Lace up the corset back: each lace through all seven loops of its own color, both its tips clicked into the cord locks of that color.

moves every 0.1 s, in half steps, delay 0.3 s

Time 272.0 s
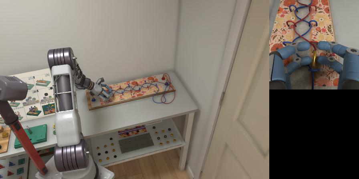C542 R440761535569570517525500403014t518485631i518515631m482515631r482485631e404642466

R534496511
R525500506
R510500503
hold
hold
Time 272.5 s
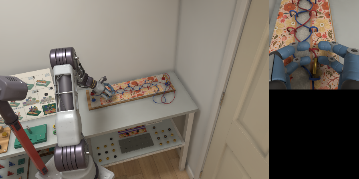C542 R445760536569571517525500403015t518484631i518516631m482516631r482484631e407642466

R503506498t500503500i500498500m500498500r500502500
R505512493t500506500i500495500m500495500r500505500
Ri500495500m500495500r500505500
R502506499t500504500i500495500m500495500r500505500
Rt500503500i500495500m500495500r500505500
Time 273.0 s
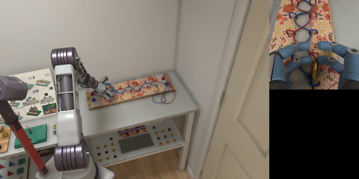C542 R446760536569570517525500403013t518486631i518515631m482515631r482485631e408642467

Rt500503500i500495500m500495500r500505500
Rt500504500i500495500m500495500r500505500
Rt500504500i500495500m500494500r500506500
Rt500505499i500494499m500494499r500506499
Rt500505499i500493499m500498498r500502498
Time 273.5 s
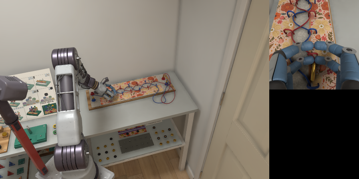C542 R447762536569570517525500403000t518492631i518507631m482508631r482492631e408643467

Rt500506499m500498498
Rt500507495i500489493m500488493r500512493
Rt500514488i500478482m500477484r500523484
R500498500t500521480i500469469m500469472r500532472
R499490498t500522479i500467467m500467469r500534468
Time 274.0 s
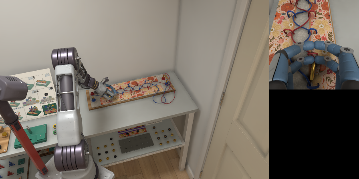C542 R447762536569571517525500403000t518495633i518506634m482507632r482492632e408643467

R494480502t500521481i500468469
R487474523
R482478551
R478490579
R475502594
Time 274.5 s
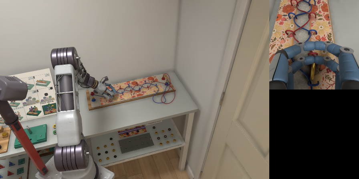C542 R446760536569570517525500403000t518496631i518505631m482506631r482493632e408642466

R471502598
R463498588
R460498555
R463498522
R493490503
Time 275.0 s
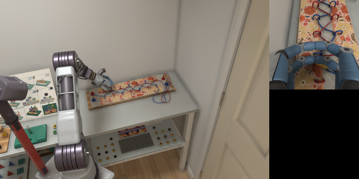C542 R441757555569570517524499403000t518496631i518505631m482507632r482494632e405651473

R524484498
R536478487
R524478473
R516482456
R516486449
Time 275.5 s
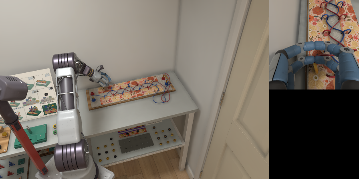C542 R437755562569570517525500403000t518496631i518505631m482507632r482494632e403655476

R510490464
hold
hold
hold
hold
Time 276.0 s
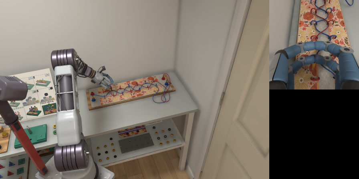C542 R442751552569570518525500403000t518496631i518505631m482507632r482494632e406646470

hold
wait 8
R488500494
R475500492
R470502491
R474508493
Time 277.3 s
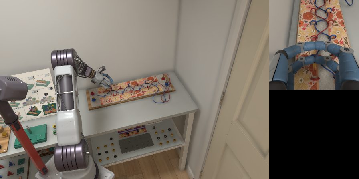C542 R442751552569570518525500403000t518496631i518505631m482507632r482494632e406646470

R481514495
R490518497
R503518500
R512514503
R517514505
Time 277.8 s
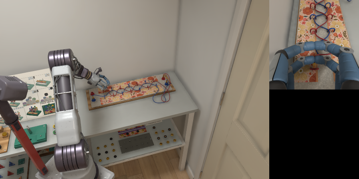C542 R435752550569570518525500403000t518496631i518505631m482507632r482494632e402646469

R514516504
R506518501
R497518500
R485514497
R476510496i500468470r500532469
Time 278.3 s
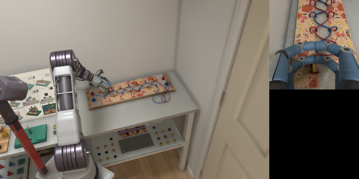C542 R438757551569570517525500403000t518496631i518505631m482507632r482494632e403648471

R479508496t500514487i500476479m500475478r500525478
R490508497t500500496i500494493m500493492r500507492
R497506500t500489500i500509499m500507498r500492498
Rt500489501i500511500m500510499r500490499
R500502500m500510500r500489500
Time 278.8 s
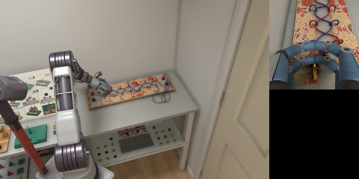C542 R434760550569570518525500403000t518496631i518505631m482507632r482494632e401650472

R500498500m500506501r500494501
R500484500m500501500r500499500
R500468500
R489464496m500499500r500501500
R477476493
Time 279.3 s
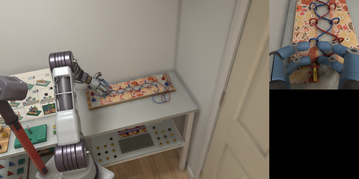C542 R434761550569570518525500403014t518485631i518515630m482516630r482484630e401651473

R468496492
R469512494
R482512497
hold
hold
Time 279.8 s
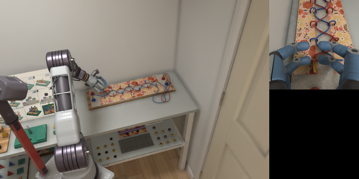C542 R430755549569570518525500403016t518484631i518516631m482516630r482484630e399647470

hold
R499510498
R499520498t500502500i500498500m500499501r500501500
R500524500t500505500i500495500m500496501r500505500
R500522500m500495500
R500514500t500504500i500495500m500495500r500505500
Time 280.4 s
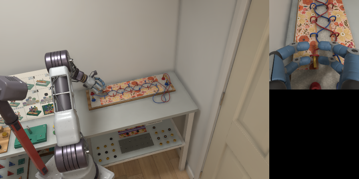C542 R427757549569570518525500403016t518484631i518516631m482516630r482484630e398648470

Rt500504500i500495500m500495500r500505500
Ri500495500m500495500r500505500
Rt500504500i500495500m500495500r500505500
Rt500504500i500495500m500500499r500500499
Rt500504500i500495500m500500499r500500499
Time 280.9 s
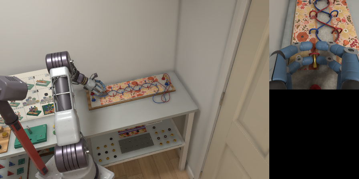C542 R427761549569570518525500403003t518490631i518510631m482510631r482490630e397651472

Rt500505499i500494499
Rt500506499
Rt500504498i500496498
Rt500507494i500488492m500490495r500509495
R497492500t500514488i500477482m500479486r500520487
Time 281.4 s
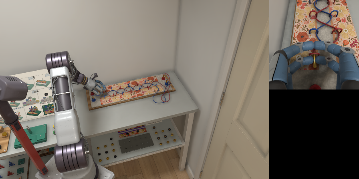C542 R427761549569570518525500403000t518494632i518506633m482510631r482490631e397651472

R493484498t500521481i500469471m500471475r500529476
R482486497t500522480i500467468m500469472r500532472
R471496495i500468469
R466500496
R471502495t500519483i500470473m500470475r500530475
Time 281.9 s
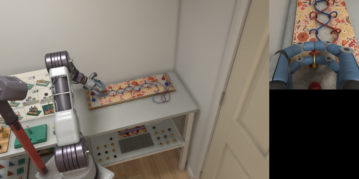C542 R426760548569570518525500403000t518496631i518505631m482509631r482490631e397650471

R482506497t500512488i500479481m500477482r500523482
R494510499t500497496i500497494m500493494r500507494
R501508502t500487500i500512499m500505499r500495499
R501504502t500487501i500515501m500507499r500493499
R500502500t500491502i500513502m500508500r500492500
